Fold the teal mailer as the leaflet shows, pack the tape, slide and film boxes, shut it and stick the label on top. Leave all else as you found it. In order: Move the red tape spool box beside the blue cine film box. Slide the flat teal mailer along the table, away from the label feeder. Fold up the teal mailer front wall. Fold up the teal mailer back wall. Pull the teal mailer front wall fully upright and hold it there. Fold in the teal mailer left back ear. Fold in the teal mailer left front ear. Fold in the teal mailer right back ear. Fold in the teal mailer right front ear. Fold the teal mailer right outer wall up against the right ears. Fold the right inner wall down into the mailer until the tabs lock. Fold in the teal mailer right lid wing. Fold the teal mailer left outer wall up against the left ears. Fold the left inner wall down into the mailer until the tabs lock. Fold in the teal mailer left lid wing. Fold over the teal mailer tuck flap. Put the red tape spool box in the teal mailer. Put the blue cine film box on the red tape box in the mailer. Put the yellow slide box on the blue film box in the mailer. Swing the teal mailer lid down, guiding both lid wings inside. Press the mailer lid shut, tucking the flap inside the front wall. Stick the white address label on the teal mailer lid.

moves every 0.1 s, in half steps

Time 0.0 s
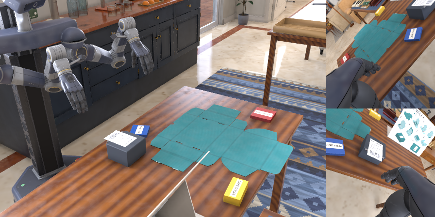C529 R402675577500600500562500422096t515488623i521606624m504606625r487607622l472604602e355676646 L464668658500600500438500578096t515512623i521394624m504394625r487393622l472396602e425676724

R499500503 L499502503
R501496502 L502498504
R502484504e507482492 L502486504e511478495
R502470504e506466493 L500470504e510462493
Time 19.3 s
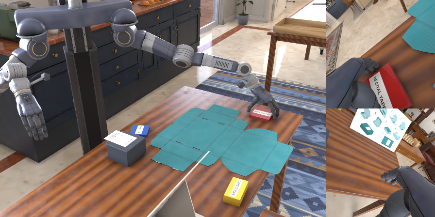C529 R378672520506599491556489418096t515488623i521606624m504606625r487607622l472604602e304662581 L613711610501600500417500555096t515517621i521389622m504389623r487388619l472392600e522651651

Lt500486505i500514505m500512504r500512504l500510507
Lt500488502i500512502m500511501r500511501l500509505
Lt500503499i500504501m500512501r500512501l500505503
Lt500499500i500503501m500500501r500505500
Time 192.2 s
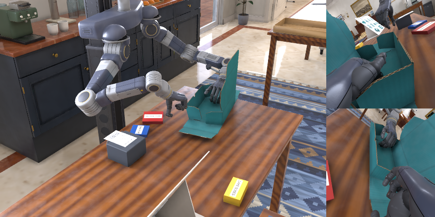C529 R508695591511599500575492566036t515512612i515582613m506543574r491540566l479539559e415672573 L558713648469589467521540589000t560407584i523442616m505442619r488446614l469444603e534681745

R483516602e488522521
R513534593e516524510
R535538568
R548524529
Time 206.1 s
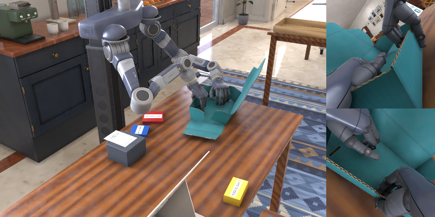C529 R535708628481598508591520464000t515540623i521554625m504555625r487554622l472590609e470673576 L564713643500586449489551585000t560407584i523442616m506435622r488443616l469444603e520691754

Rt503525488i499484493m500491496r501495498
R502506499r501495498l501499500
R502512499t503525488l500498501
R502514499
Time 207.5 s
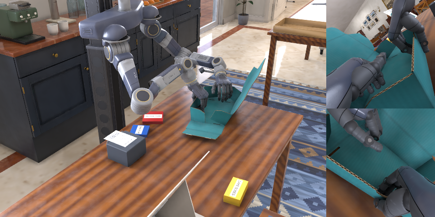C529 R536708627482598508591520464000t515539624i521552624m504552624r488552621l473588610e470673576 L568708644495586449498551586000t560407584i523442616m505440623r488443617l469444603e525688753

L539500513500536500500
L536500512500534500500
L520498506498522501500
hold
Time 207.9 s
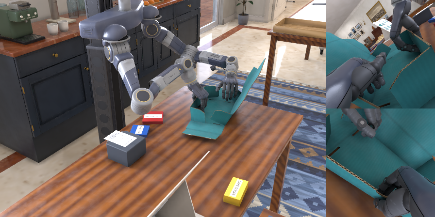C529 R536709627482598508591520464000t515539624i521552624m504552624r488552621l473588610e470673576 L574708646484585450515552584000t560407584i523442616m505440623r488443617l469444603e534681745

hold
hold
hold
Rt504527487m501495498r500498499
L500502500
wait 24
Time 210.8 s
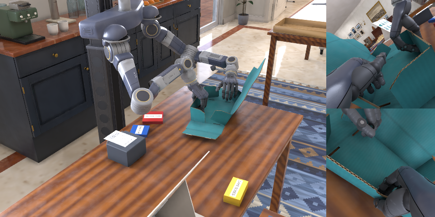C529 R536708627482598508591520464000t515539624i521552624m504553624r488552621l472588610e470673576 L574708646485585450515552584000t560407584i523442616m505440623r488443617l469444603e534681745

R498512501500500504500 L497514499e503496501
R500512500501500506500r500499500 L496524495500496500500
R500512500502502505500 L492520493502490499500
R500512500502502505500 L487510491502484499500
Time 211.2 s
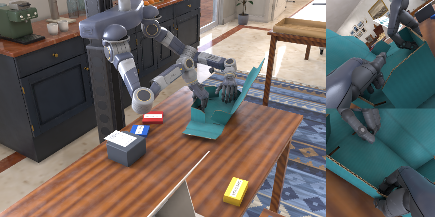C529 R536708627479597508591523464000t515539624i521552624m504553624r488552621l472588610e471673576 L573711645486586450512551585000t560407584i523442616m505440623r488443617l469444603e532682746

L485508491500480500500
L487508491498480501500
L487508491500482500500
L486510489500482500500
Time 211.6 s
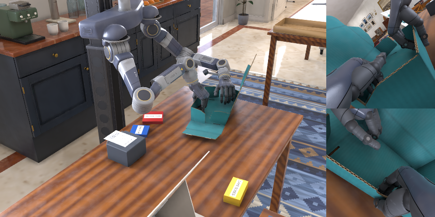C529 R536709627478597509590524464000t515539624i521552624m504553624r488552621l472588610e472673576 L570711643495586449499551586000t560407584i523442616m505440623r488443617l469444603e527687750

L484510490500480500500
L483510492501482502500e483510516
L483512497499488503500e489506514
L483516501
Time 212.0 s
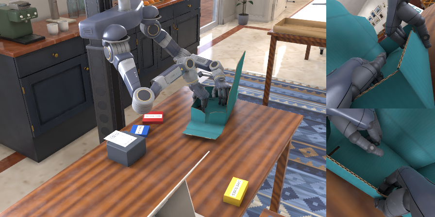C529 R536709627478597509590524464000t515539624i521552624m504553624r488552621l472588610e472673576 L567713641501586448489551585000t560407584i523442616m505439623r488443617l469444603e523689753

L488518503501500502500
L492524501503502503500
L496530500506502504500
L496536500507504506500
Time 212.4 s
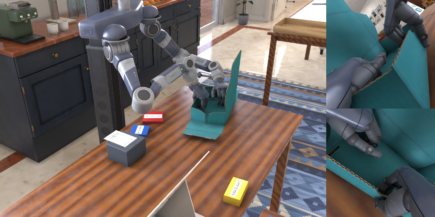C529 R536708627478597509590524464000t515539623i521552624m504553624r488552621l472588610e472673576 L566713642501586449489551585000t560407584i523442616m505436622r488443617l469444603e522690753

hold
hold
hold
R498506501500500500500t502514495i500494498m500497499l500501500
R498502501499500498500t500501500i500499500m500499500r500499500l500501500
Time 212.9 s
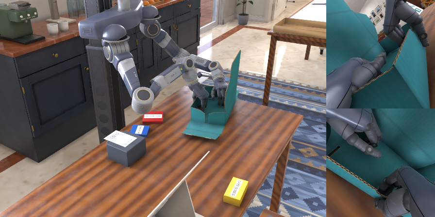C529 R536708627479597508591523464000t515539624i521553625m504553625r488553621l472588610e472673576 L566713642501586449489551585000t560407584i523442616m505435622r488443617l469444603e522690753

R498498501498500496500t500498500i500501500m500501500r500501500
R498494501t500498500i500502500m500503500r500503500l500502499 L495534498
R500494500499502498500t500497499i500503499m500504499r500504500l500504499
Rt500492500i500509500m500509500r500510501l500507498
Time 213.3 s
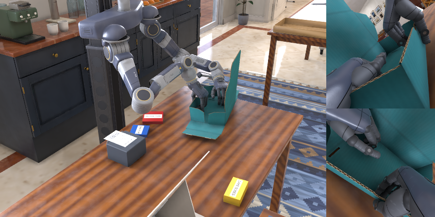C529 R536707628481598507591521464007t515535624i521556624m504557624r488556622l472589609e472673576 L566713642501586449489551585000t560407584i523442616m505435622r488443617l469444603e522690753

Rt500488500i500511500m500510500r500507500l501506498
Rt500492501i500509501m500508501r500510500l501504498
Rt500497501r500504499
Rr500504500l500499500
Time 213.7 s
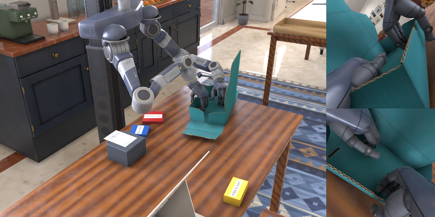C529 R536707627481598507591521463026t515526625i521566625m504567625r488566621l473592608e472673576 L566713642501586449489551585000t560407584i523442616m505435622r488443617l469444603e522690753

R500498500t500497500i500505500m500505500r500506500l500502499
R498474496499500494500t500488500i500513500m500513500r500512500l499511495
R497446493497498488500t500480499i500520500m500516500r500519500e504472485
R494430487494498487500t500484500i500516500m500516500r500517500
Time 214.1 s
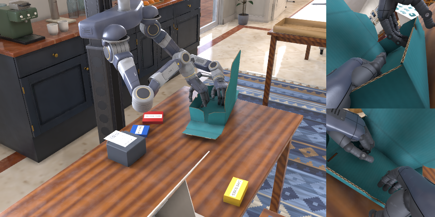C529 R536699626486599506592515464056t515511625i521583626m504581625r488582622l472600605e472670574 L566713642501586449489551585000t560407584i523442616m505435622r488443617l469444603e522690753

R494428481495496485500r500510500l499506497
R495440460500486480500l500504498
R495456436503472477500l500501499
R495476417504462474500l500498501e370516469
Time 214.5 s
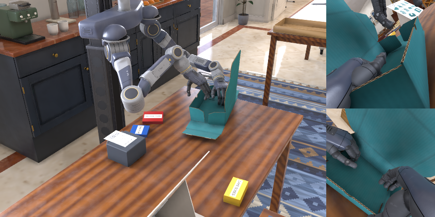C529 R535686616501600505598500478068t515505625i521588625m504588625r488589622l472602603e462668569 L566713642501586449489551585000t560407584i523442616m505435622r488443617l469444603e522690753

R497492407506456473500l500496502e354528487
R497498402507452473500l500496502
R498498400507452473500l500496502
R499500397507452473500l500496502
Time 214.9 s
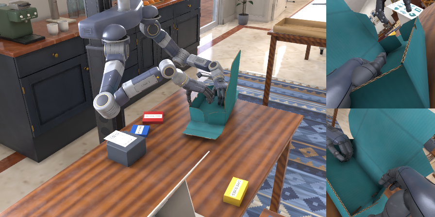C529 R535685598516598512598483508068t515505625i521588625m504588625r488589622l472598605e434674569 L566713642501586449489551585000t560407584i523442616m505435622r488443617l469444603e522690753

R498504398506452471500l500496502
R495512401505448467500l500496502
R491518407504446465500l500495502
R488524415504446465500
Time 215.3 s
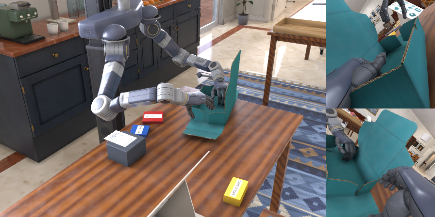C529 R534686577531591526582460541068t515505625i521588625m504588625r488589622l472593608e431679573 L566713642501586449489551585000t560407584i523442616m505435622r488443617l469444603e522690753

R489528422504448465500
R489530428503454468500
R490528434502460471500
R492522449501468478500
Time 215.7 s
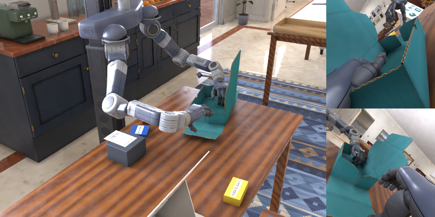C529 R532691560542580543548440564068t515505625i521588625m504588625r488589622l472591609e443675570 L566714642501586449489551585000t560407584i523442616m505435622r488443616l469444603e522690753

R497512475500484489500
hold
R500504500498500501500
hold
hold
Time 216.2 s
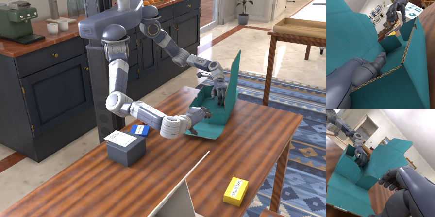C529 R531692558542579545543439567068t515505625i521588625m504588625r488589622l472591609e448672568 L566714642501586449489551585000t560407584i523442616m505435622r488443616l469444603e522690753

R505532506e501504502
R508560514502500499500e504516509
R514566527505500498500e504528518
R518554540508502499500e499534522
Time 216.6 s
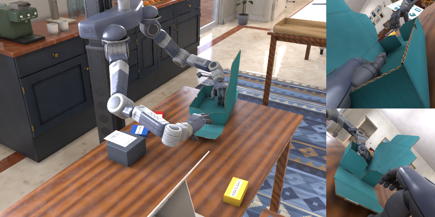C529 R533703563543577547542437565068t515505625i521588625m504588625r488589622l472591609e449676570 L566714642501586449489551585000t560407584i523442616m505435622r488443616l469444603e522690753

R521530552507502497500e491534524
R522512554509504496500
R522506554509504496500
R522506554511504495500t502498500
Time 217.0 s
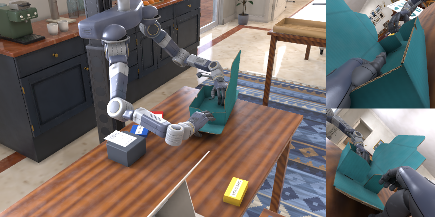C529 R537704573546573550542432560066t514507625i521588625m504588625r488589622l472591609e447683576 L566714642501586449489551585000t560407584i523442616m505435622r488443616l469444603e522690753

R520506550511502495500
R519506546511502495500t502497499
R520506544510502498500t503497499
R518506545510502498500
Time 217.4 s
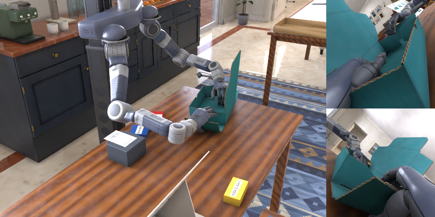C529 R542704583549568555541427554068t515506624i521588625m504588625r488589622l472591609e447688580 L566714642501586449489551585000t560407584i523442616m505435622r488443616l469444603e522690753

R514484531e490510511
R509462520t502498501e488498497
R509454525493498503500t501500501
R513458534482494508500
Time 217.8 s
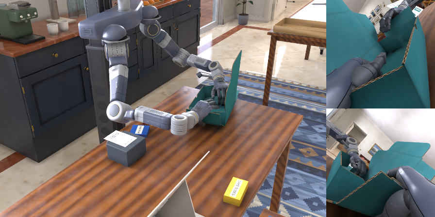C529 R544696589548570553541428556072t516501624i521588625m504588625r488589622l472591609e445689581 L566713642501586449489551586000t560407584i523442616m505436622r488443616l469444603e523690753

R517464543474492512500t500503501
R520472548471492513500t500505500
R520474550473492512500t500507500
R519472553476492511500t500507500e523464472
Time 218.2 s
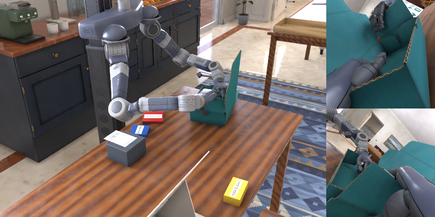C529 R547690598538583540543446572071t516502624i521588625m504588625r488589622l472591609e448683576 L566713642501586449489551585000t560407584i523442616m505436622r488443616l469444603e523690753

R519466551483494510500t500507500e525462473
R520462550486496508500e528464479
R523472555491498504500t500507501e531472486
R524492564493496503500t501510501
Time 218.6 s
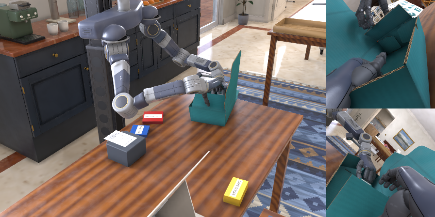C529 R551683609532589532544456578075t513499624i521588625m504588625r488589622l472591609e454676571 L566713642501586449489551585000t560407584i523442616m505436622r488444616l469444603e522690753

R524522562494496505500t502512501
R520548548494498505500t504513501
R511562524494498505500t503509500
R503564503494498505500t503504500
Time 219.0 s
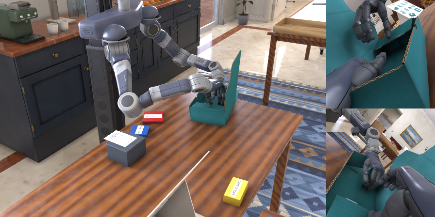C529 R554690617528592527544462582061t515512625i521588625m504588625r488589622l472591609e459676573 L566713642501586449489551585000t560407584i523442616m505435622r488443617l469444603e523690753

R500544496495498502500t502500500
R498516496500500500500t501496500
R498476490511502495500t500493500e488498497
R494444481521506488500t500492500e480500496
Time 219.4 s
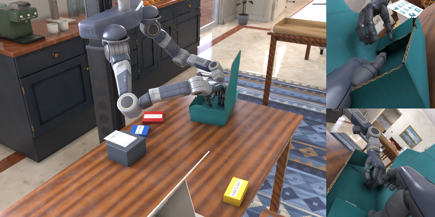C529 R553691616530591530543459580061t516512624i521588625m504588625r488589622l472591609e458678573 L566713642501586449489551585000t560407584i523442616m505435622r488443616l469444603e522690753

R487430462526508484500t500492500e471506498
R479430444528510485500t500492500
R473440426531510486500t500494500
R469458417529508487500
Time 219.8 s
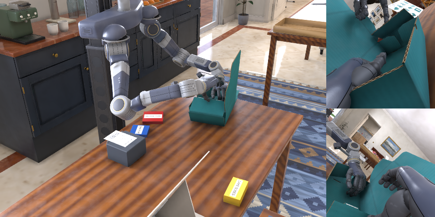C529 R549676603542579545543439566070t516503624i521588625m504588625r488589622l472591609e451680574 L566713642501586449489551585000t560407584i523442616m505435622r488443616l469444603e522690753

R468488409525502487500t500498500e477510504
R466518406523496487500t499500500e489504500
R467546407518488487500t499502500e507496497
R469562413515484489500e525484491
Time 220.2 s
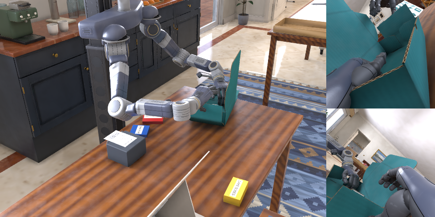C529 R542680584546566559533425557070t515503624i521588625m504588625r488589622l472591609e448682575 L566713642501586449489551585000t560407584i523442616m505435622r488443616l469444603e522690753

R475560426511484491500t500502500
R480550441507486492500
R490530467503492497500
hold
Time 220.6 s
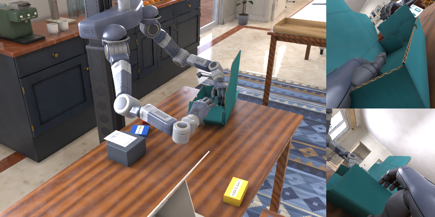C529 R538688573545560566525420555069t515505624i521588625m504588625r488589622l472591609e455677573 L566713642501586449489551585000t560407584i523442616m505435622r488443616l469444603e522690753

hold
hold
R495530489501500502500
R493552484502500499500
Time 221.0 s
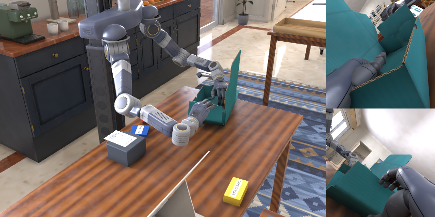C529 R537692572545560566526421555069t515505624i521588625m504588625r488589622l472591609e456677573 L566714642501586449489551585000t560407584i523442616m505435622r488443616l469444603e522690753

R503542507504500498500
R516520536
R523508551e484524514
R521504552
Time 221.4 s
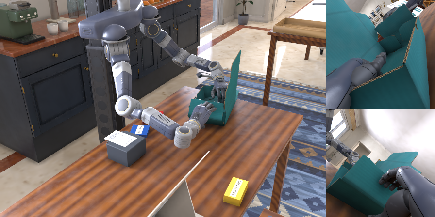C529 R540695578545559567525420554069t515505624i521588625m504588625r488589622l472591609e456681575 L566714642501586449489551585000t560407584i523442616m505435622r488443616l469444603e522690753

R521502552
R521502552
R520496550502500499500
R520490550
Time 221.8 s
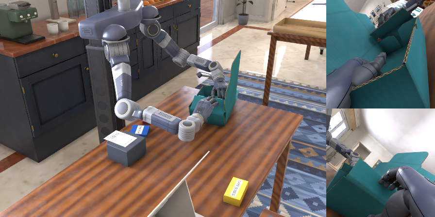C529 R544694591545559567525419554069t515505624i521589625m504588625r488589622l472591609e455686579 L566713642501586449489551585000t560407584i523442616m505435622r488443616l469444603e522690753

R520488550498500501500
R520488548495500502500e494506505
R514494531
hold
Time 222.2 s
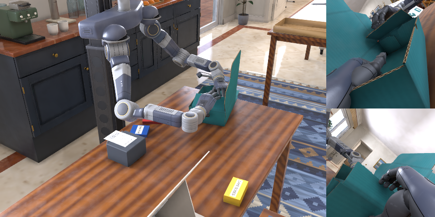C529 R547692598544561566526421556071t515503624i521589625m504588625r488589622l472591609e454687581 L566714642501586449489551585000t560407584i523442616m505435622r488443616l469444603e522690753

Rt500503500
hold
R502504499t500502500i500496500m500496500r500496500l501495501
R505514496499504498500i500494500m500493500r500494500l501494501
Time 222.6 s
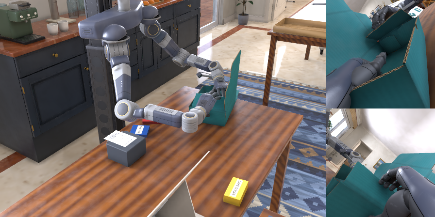C529 R548692598545561566526421556068t515503624i521587625m504586625r488586622l473588609e454688581 L566713642501586449489551585000t560407584i523442616m505435622r488443616l469444603e522690753

R508524494498506496500t500509500i500497500m500499500
R509528500495504498500
R509526509492502501500t500510500i500496500m500499500r500496500l500497500
R508522512487500506500t500506500i500494500l500496500
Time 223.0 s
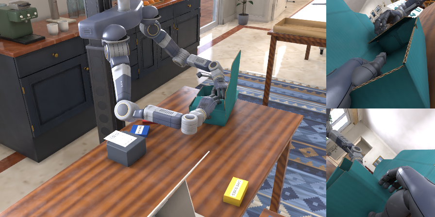C529 R549697598547563561527423558058t514511624i521585625m504584625r488581622l473583610e454689582 L566713642501586449489551585000t560407584i523442616m505435622r488443616l469444603e522690753

R506524513482500508500
R506524513477500508500i500495500
R506524513478502505500t502503501
R504518509488502503500
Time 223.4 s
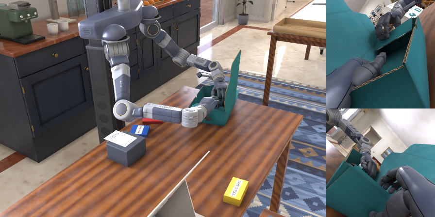C529 R549700599545574550531435569055t514512624i521581625m504583625r488580622l473581610e452688581 L566713642501586449489551585000t560407584i523442616m505435622r488443616l469444603e522690753

R503512507496500502500t503504500i500499500
hold
hold
R503514507492500501500i500498500e493496494
